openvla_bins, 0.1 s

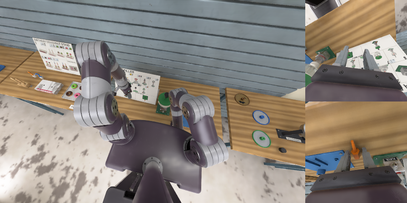R 200 193 918, 11 -2 99, -97 -20 10, 37. L -194 -52 792, 0 45 89, -68 -65 33, 46. Base. Camera 1687, 0 -45 -90

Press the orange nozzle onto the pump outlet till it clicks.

128 128 128 127 128 128 36 128 128 128 128 128 128 125 128 128 128
